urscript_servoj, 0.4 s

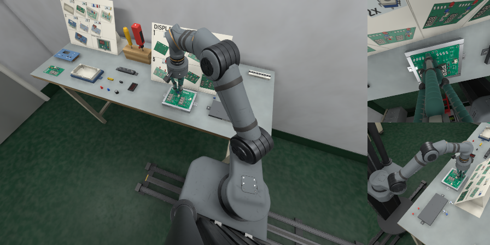R joints -9 -45 44 66 -24 83 0, 487 392 37, 0 0 -100, 49 -87 0, 16. Torso joints 620. Base. Camera 0 190 635, 44 16 -88, 33 -94 0
servoj([-0.1538, -0.7798, 0.7740, 1.1463, -0.4121, 1.4429, 0.0043])
rq_move(224)
set_torso([0.620])
set_base([0.000, 0.000, 0.0000])

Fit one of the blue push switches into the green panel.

servoj([-0.1503, -0.7881, 0.7704, 1.1564, -0.4106, 1.4336, 0.0249])
rq_move(231)
set_base([0.000, 0.000, -0.0001])
